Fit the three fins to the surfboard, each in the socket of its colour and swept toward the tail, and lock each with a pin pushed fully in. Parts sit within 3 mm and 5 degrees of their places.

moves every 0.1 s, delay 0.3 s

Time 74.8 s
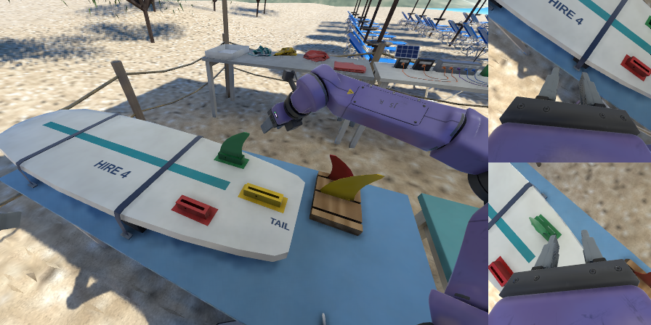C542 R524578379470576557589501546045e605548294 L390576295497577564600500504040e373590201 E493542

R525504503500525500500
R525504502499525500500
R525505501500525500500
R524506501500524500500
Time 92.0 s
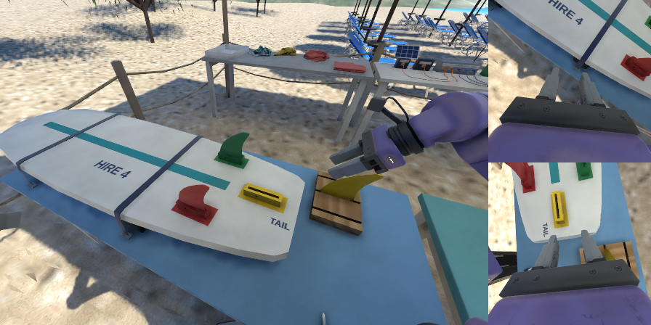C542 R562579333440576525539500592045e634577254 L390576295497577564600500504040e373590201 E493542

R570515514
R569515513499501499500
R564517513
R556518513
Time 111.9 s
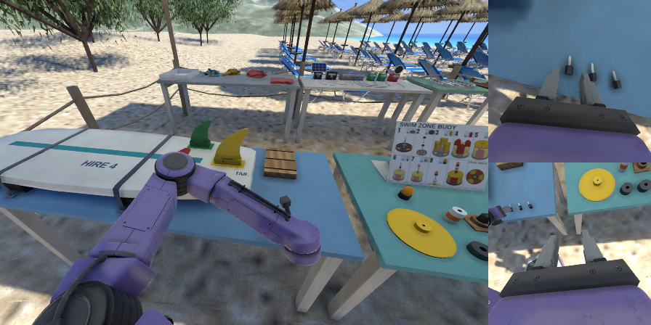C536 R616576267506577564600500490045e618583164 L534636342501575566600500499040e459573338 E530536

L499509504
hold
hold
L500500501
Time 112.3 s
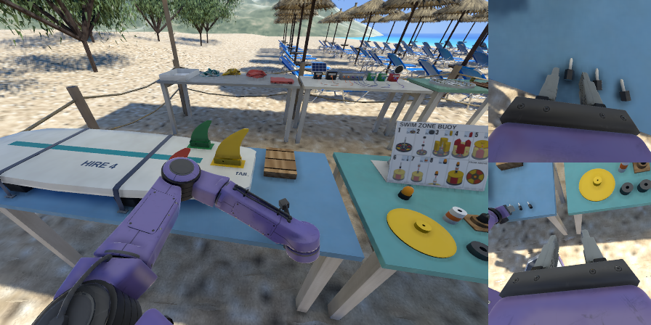C536 R616576267506577564600500490045e618583164 L534643346497575566600500505040e461578338 E530536

L500500500500500500460
hold
L500500500
hold
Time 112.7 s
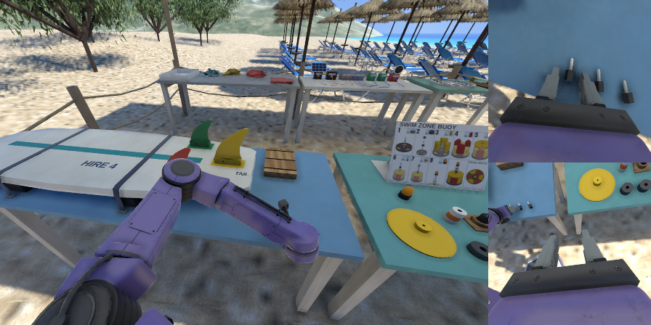C536 R616576267506577564600500490045e618583164 L534644346496575566600500505040e461578338 E530536

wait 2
L500493500
L499484500
L497468501
L493456503499501500500
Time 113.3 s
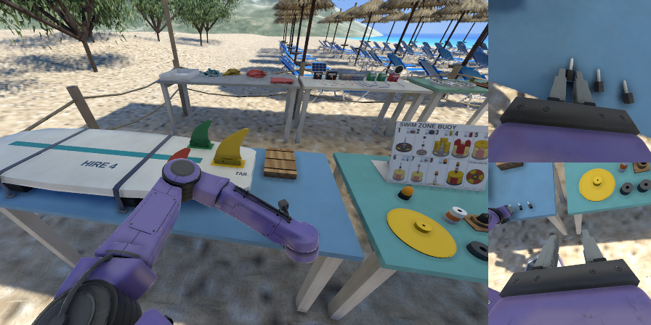C536 R616576267506577564600500490045e618583164 L534644346496575566600500505018e461578338 E530536

L486446506498502500500
L478442509497503500500
L469443512497503500500
L463446515496504501500
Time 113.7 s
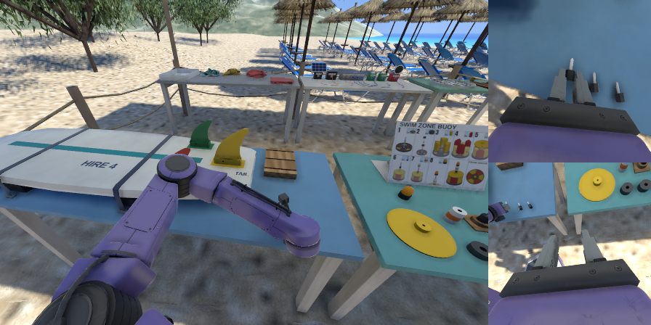C536 R616576267506577564600500490045e617583164 L533636347497576565600500505018e458573338 E530536

L456455516496504501500
L450464516496505501500
L442477516496505500500e430508480
L436486517496505500500e427515473
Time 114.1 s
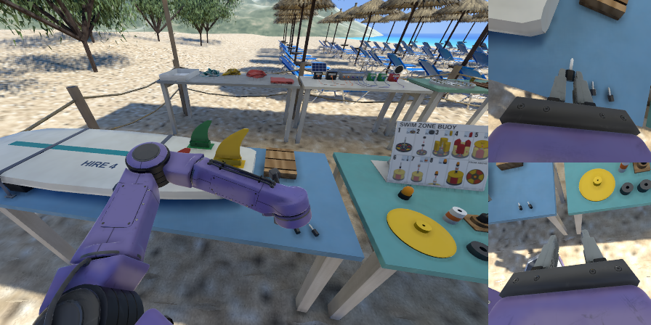C536 R616576267506577564600500490045e618583164 L523614351500578562600500500018e439563336 E530536

L433492517496504501500e428522468
L432494517496504501500
L432495516496504501500
L432496516496505501500
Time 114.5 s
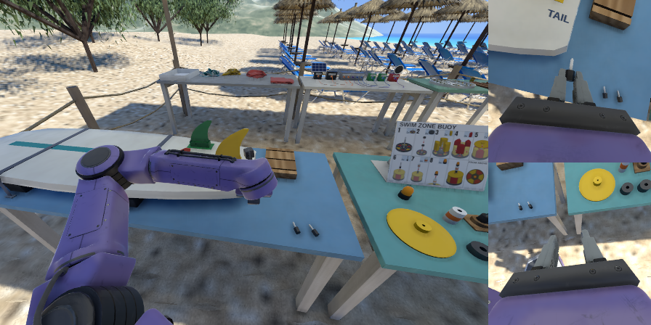C536 R616576267506577564600500490045e617583164 L506607356503581559600500495018e421565331 E530536

L431496515497505500500
L431497515498504500500
L431499514500503500500
L431500512503502500500
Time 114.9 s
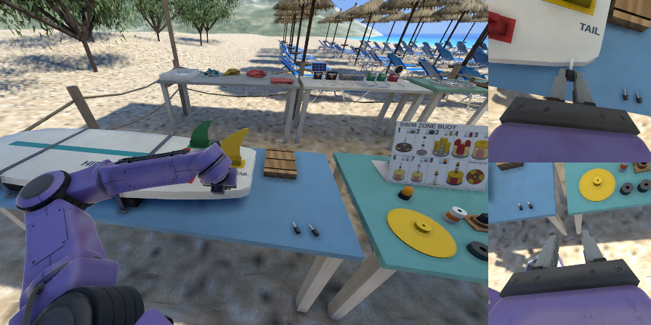C536 R616576267506577564600500490045e618583164 L483605361506584555599500489018e398573316 E530536

L430502511506501500500
L430503510508500499500
L433506510509499499500e488527440
L439508510509499499500
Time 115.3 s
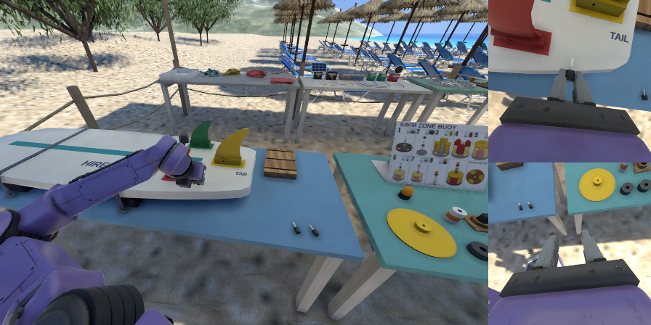C536 R616576267506577564600500490045e618583164 L457604367509584554599499484018e383587292 E530536

L453514511507499500500
L468518512505500500500
L484521511
L494520510
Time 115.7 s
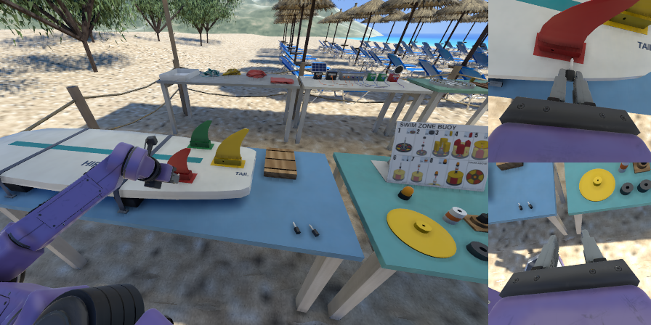C536 R616576267506577564600500490045e618583164 L435606370510578562599500484018e380596274 E530536

L499514506
L500508504
hold
hold
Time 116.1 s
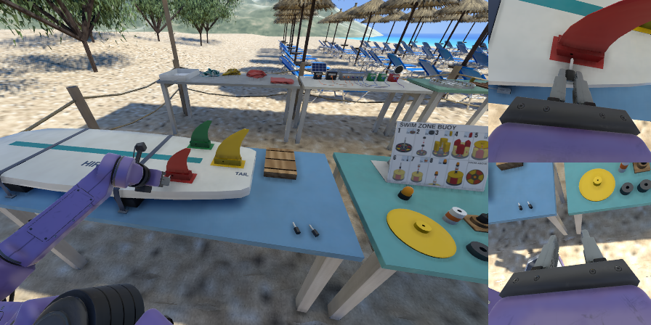C536 R616576267506577564600500490045e618583164 L428613374510576565599500484018e380598271 E530536

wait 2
L501501502
L501501505
L501501507
L500500507
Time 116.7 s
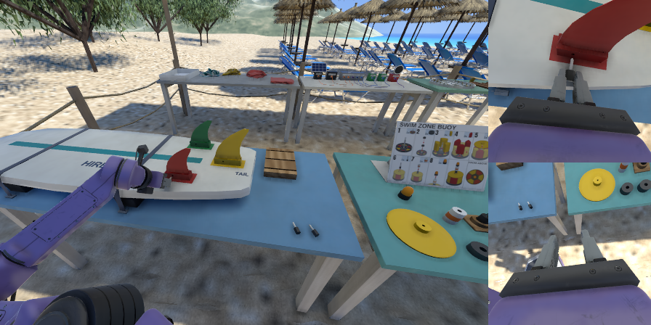C536 R616576267506577564600500490045e618583164 L428614375510576565599500484018e380598271 E530536

L501500507
L501499507
L501500507
L501500507
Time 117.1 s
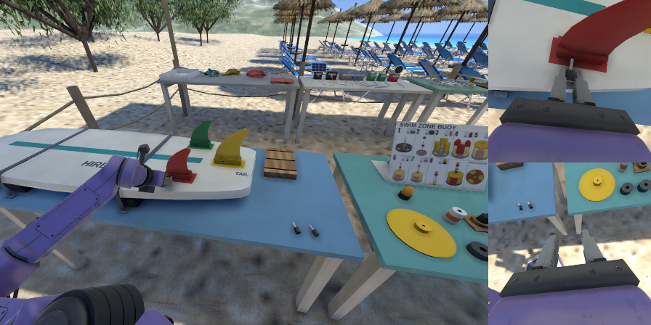C536 R616576267506577564600500490045e618583164 L429615377510576565599500484018e380597273 E530536

L501500507
L502499507
L501499508
L501500508
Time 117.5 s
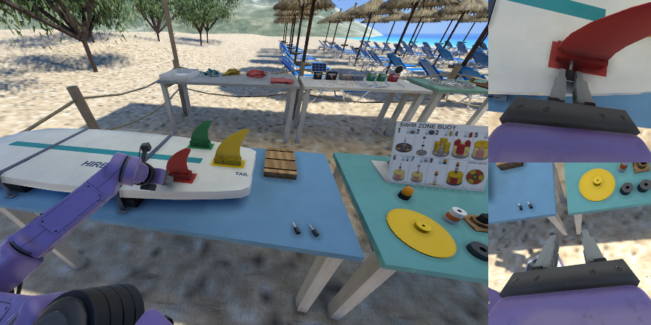C536 R616576267506577564600500490045e618583164 L429615379510576565599500484018e381597276 E530536

L501500507
L501500507
L501500507
L501500506
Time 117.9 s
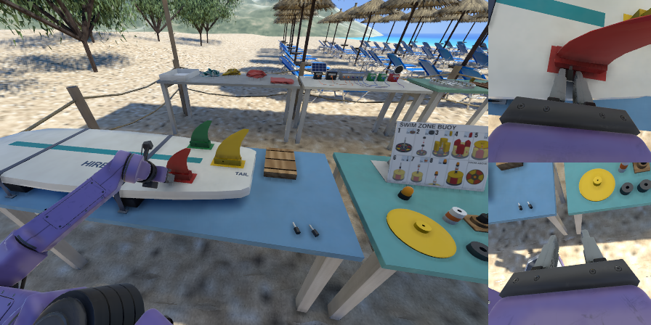C536 R616576267506577564600500490045e618583164 L429615382510576565599500484018e381596278 E530536

hold
L500500500
hold
hold
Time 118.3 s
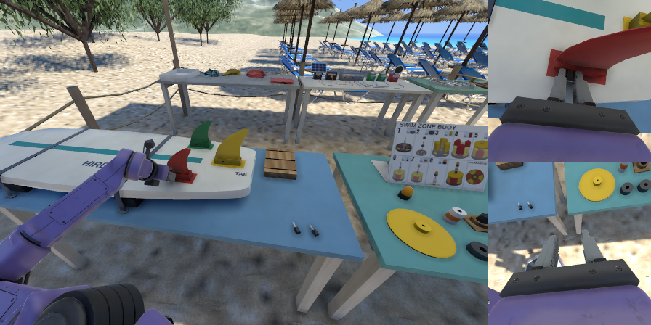C536 R616576267506577564600500490045e618583164 L430615384510576564599500485018e381595281 E530536

hold
hold
hold
L500500500500500500522
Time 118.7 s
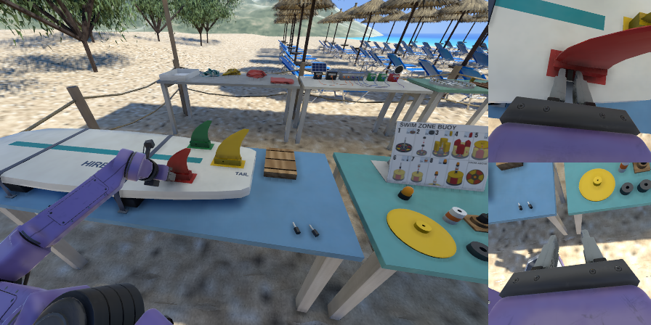C536 R616576267506577564600500490045e618583164 L430615383510576565599500484018e381595279 E530536

hold
hold
hold
L500497498
L500493494
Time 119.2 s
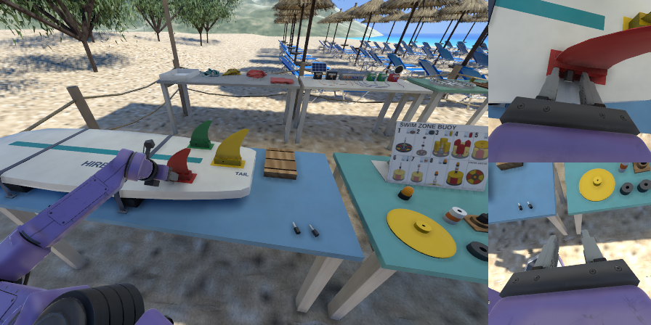C536 R616576267506577564600500490045e618583164 L430615383510576565599500484040e381595279 E530536

L502486487
L509480480499500500500
L521478475497500500500
L538481475494500501500
L552486477492500501500
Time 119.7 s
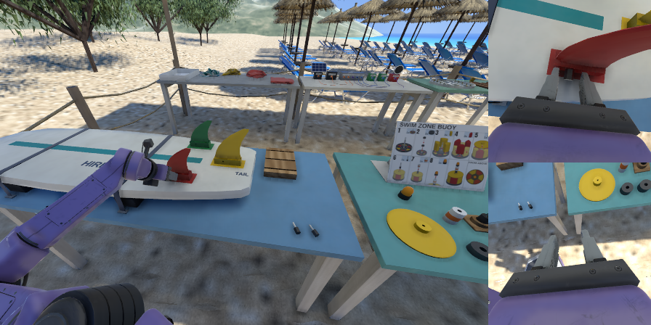C536 R616576267506577564600500490045e618583164 L430613382510576565599500484040e381596278 E530536

L563491479491500501500
L567494480491500501500
L568496480492499501500
L568497481495498501500
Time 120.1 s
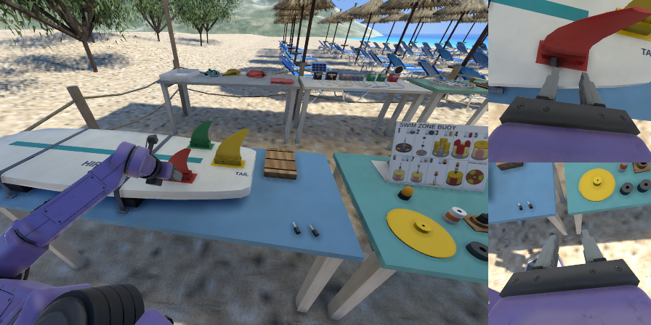C536 R616576267506577564600500490045e618583164 L440606374509579561599500485040e381592283 E530536

L568500482499497500500
L569502483502496500500
L568504484504496500500
L568505484505495500500
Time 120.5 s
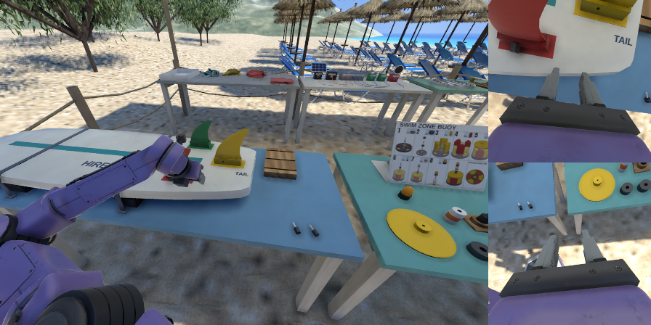C536 R616576267506577564600500490045e618583164 L463604367508584553599500486040e387582301 E530536

L568505484505495499500e561473547
L569505484505495499500
L569505483505495499500
L567506482506495499500
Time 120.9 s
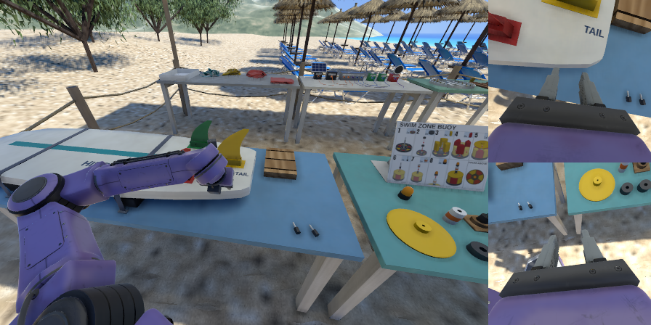C536 R616576267506577564600500490045e618583164 L489605360504582557600501492040e406568323 E530536

L565510480506495500500
L562515477506495500500
L560520473505495500500
L558524470505495499500
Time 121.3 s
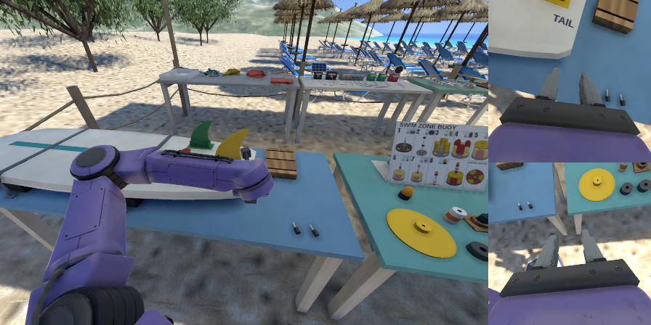C536 R616576267506577564600500490045e618583164 L509607355501579562600501498040e426563332 E530536

L556526468505496499500
L553528469505496499500
L548529473505496499500
L539531481504497500500
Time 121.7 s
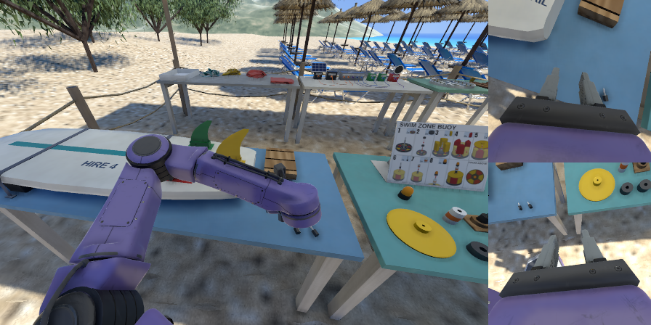C536 R616576267506577564600500490045e617583164 L532614346496574567600501505040e460560335 E530536

L526532490503498500500
L514531499
L505527504
L501521505
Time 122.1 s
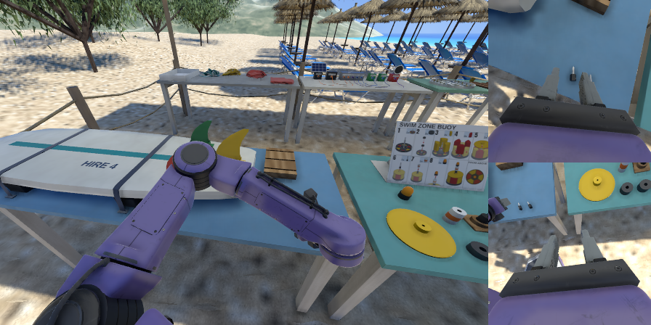C536 R616576267506577564600500490045e617583164 L548624337493570571599500510040e479565331 E530536

L500513504
L500507503
hold
hold
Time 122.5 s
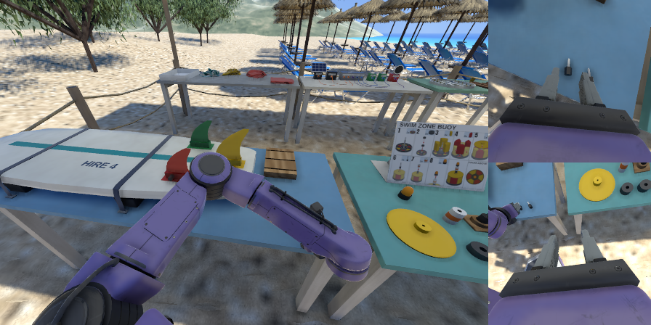C536 R616576267506577564600500490045e618583164 L550633337492569572599500511040e482570331 E530536

hold
hold
L499504502500498500500
L498509506500497500500
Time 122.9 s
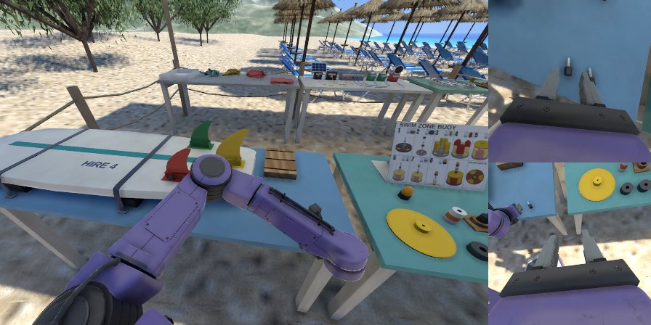C536 R616576267506577564600500490045e617583164 L550634338492569572599500510040e482570331 E530536

L498516511500495500500
L498520514500495500500
L498521514500495500500
L498519511
L498513508
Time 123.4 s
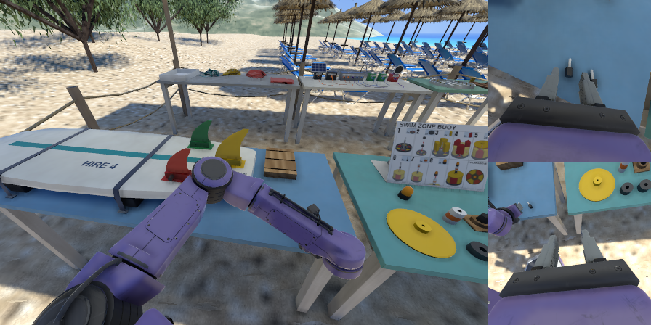C536 R616576267506577564600500490045e617583164 L550638341489569571599500515040e482573331 E530536

L499508505
hold
L500502501
hold
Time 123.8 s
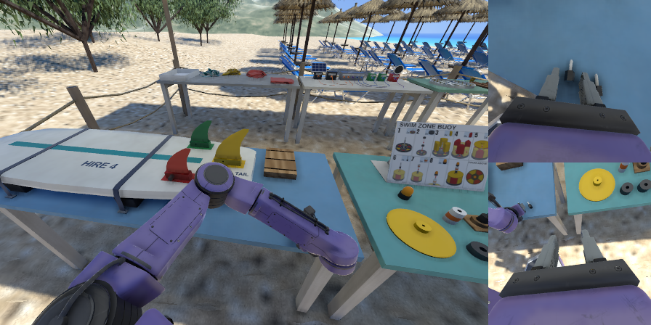C536 R616576267506577564600500490045e617583164 L549644344487569571598500518040e482577332 E530536

L500500500500500500460
hold
hold
hold
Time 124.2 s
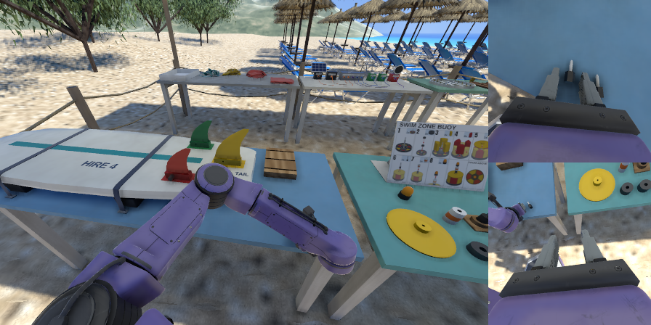C536 R616576267506577564600500490045e617583164 L549644345487569571598500518023e482577332 E530536

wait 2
L500493500
L499485500
L496470502
L491459505500501500500
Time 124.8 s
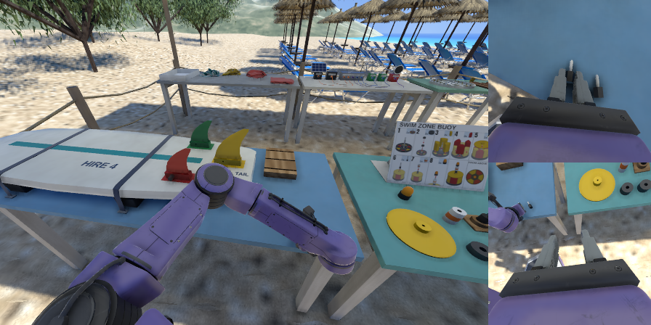C536 R616576267506577564600500490045e617583164 L549644345487569571598500518018e482577332 E530536

L482453513500502500500
L472453520500504500500
L462456527500505500500
L456459531500506500500e437483510
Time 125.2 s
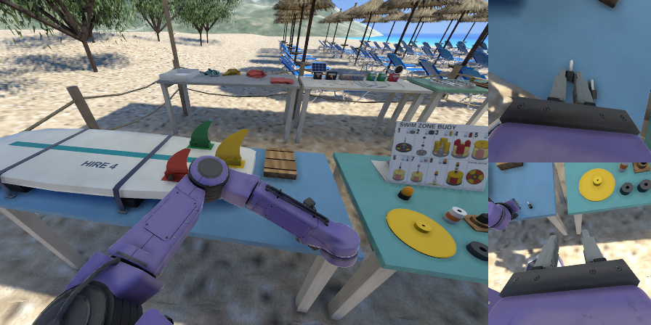C536 R616576267506577564600500490045e617583164 L547632346488569571599500516018e477569333 E530536

L453462533500506500500
L452463534500506500500
L451467535500506500500
L450472536500507500500
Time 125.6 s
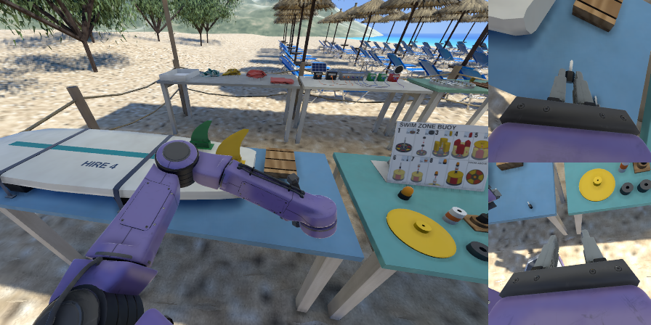C536 R616576267506577564600500490045e617583164 L533618356494570571600499510018e457563336 E530536

L448480537501507500500
L446487539501507500500
L444493540501506500500
L443496539500506501500
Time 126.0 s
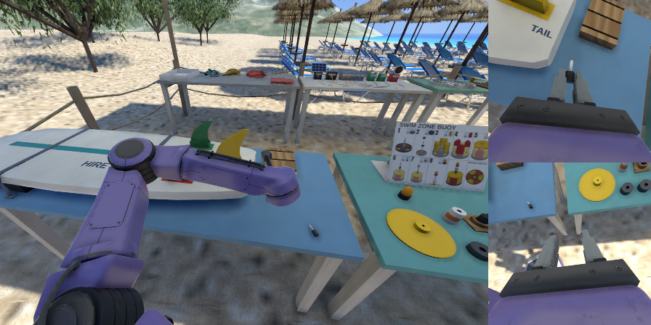C536 R616576267506577564600500490045e617583164 L517608368500570572600499501018e433562335 E530536

L442499537500507501500
L442501535500507500500
L443505533500506500500
L447508530500506500500
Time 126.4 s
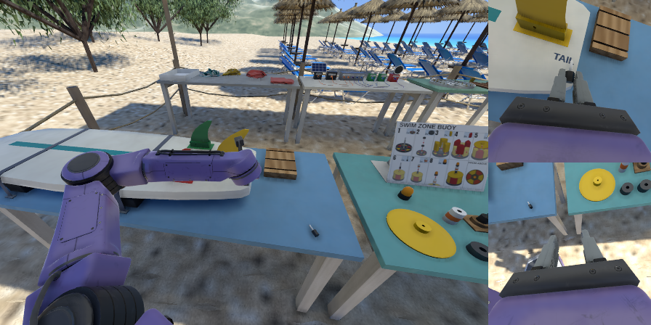C536 R616576267506577564600500490045e617583163 L500606380504570572600500495018e417566329 E530536

L459513528
L472517526500503500500
L487518522
L496516517
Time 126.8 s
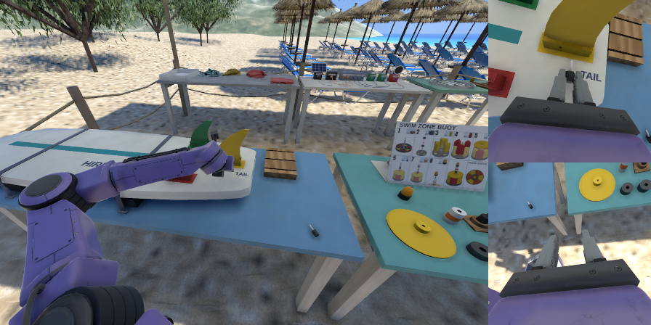C536 R616576267506577564600500490045e618583164 L480608392510570571599500486018e399575317 E530536

L500511510
L501507506
hold
hold
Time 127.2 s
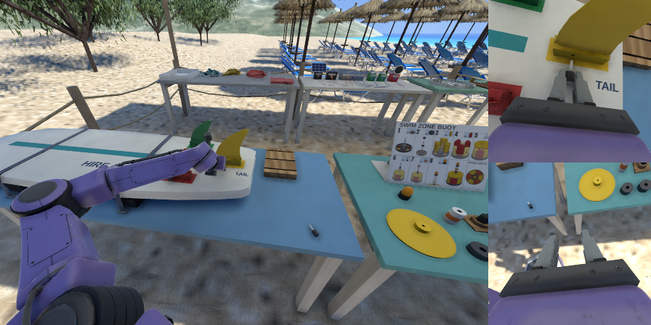C536 R616576267506577564600500490045e617583163 L476613398511570571599500485018e398576316 E530536

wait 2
L501499501
L502499503
L502499505
L502499506
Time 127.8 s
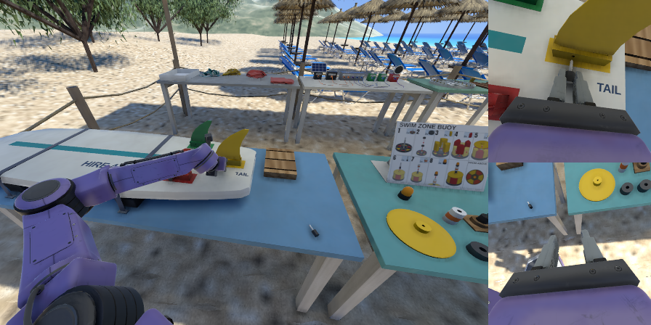C536 R616576267506577564600500490045e617583164 L476615399511570571599500485018e399576317 E530536

L501500507
L501500507
L501500507
L501500507
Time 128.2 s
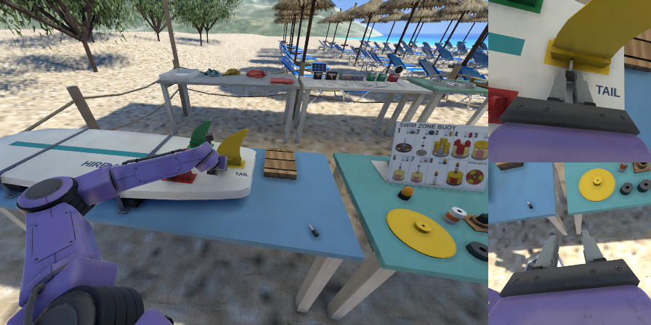C536 R616576267506577564600500490045e617583164 L477614401511570571599500485018e400576318 E530536

L502500507
L501500507
L501499507
L501499507
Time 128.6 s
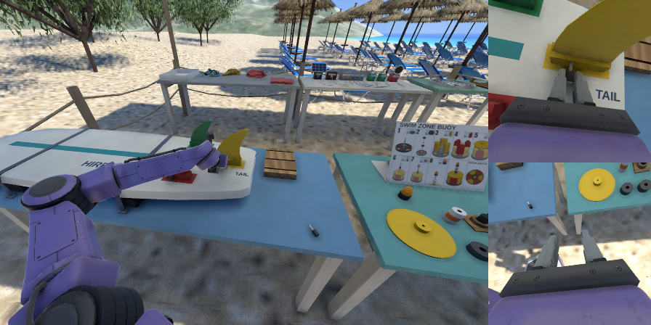C536 R616576267506577564600500490045e617583164 L478615404511570571599500485018e401575319 E530536

L501499507
L501500508
L501500508
L501500507501500500500
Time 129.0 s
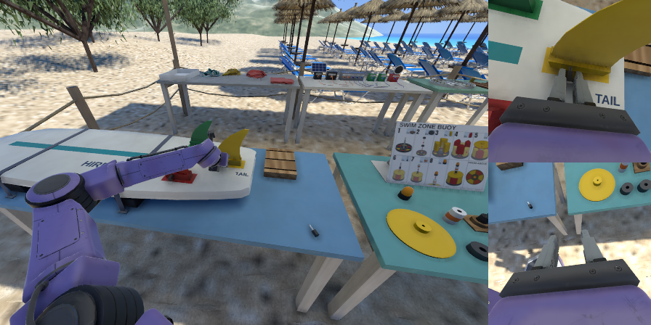C536 R616576267506577564600500490045e617583164 L478614406511570571599500485018e402575320 E530536

L501500505
hold
hold
L500501501500500500500
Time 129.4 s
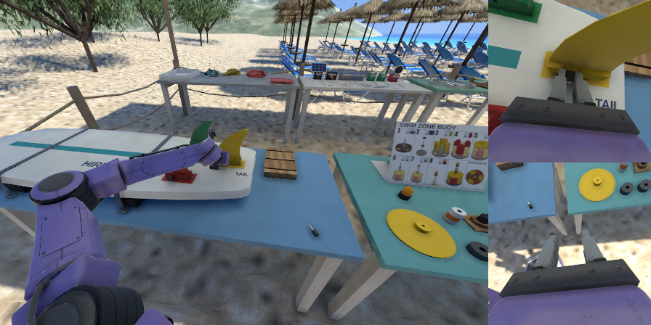C536 R616576267506577564600500490045e617583164 L478615408511570571599500485018e403574321 E530536

L500500501
hold
hold
hold
hold
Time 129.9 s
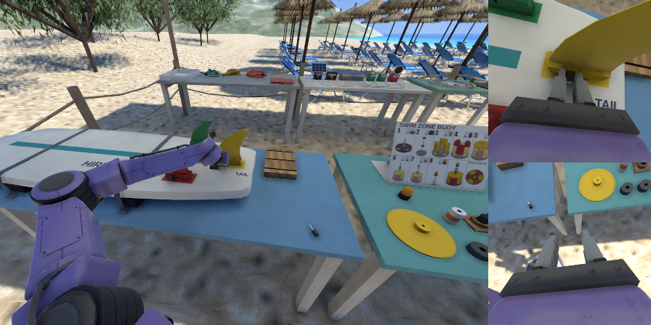C536 R616576267506577564600500490045e617583164 L478615408511570571599500485018e404574321 E530536

L500500501501501500522
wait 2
L500499500
L500498498
L500493494
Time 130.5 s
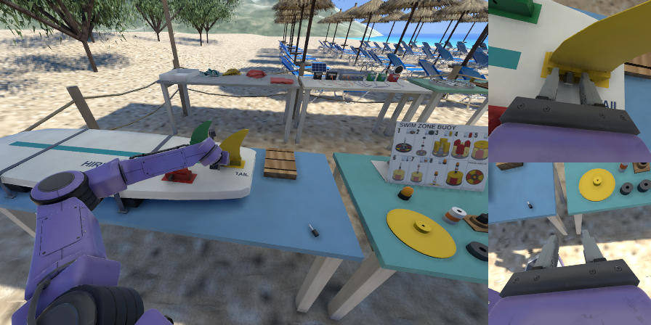C536 R616576267506577564600500490045e617583163 L478615408511570571599500485040e403574321 E530536

L500487487
L505479476500499500500
L514477465499498500500
L528481457499496500500
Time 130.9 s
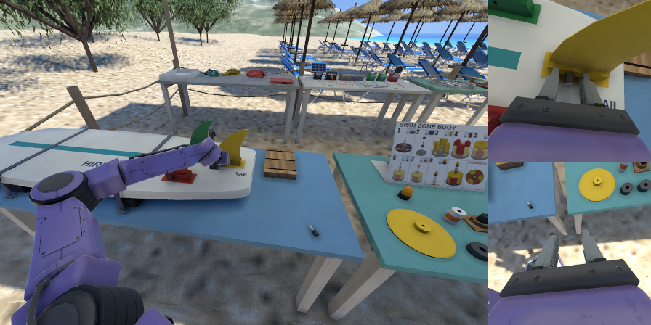C536 R616576267506577564600500490045e617583163 L478614407511569571599500484040e402574320 E530536

L540488453498495500500
L549495453498494500500
L554498455498494500500
L557501457498494500500
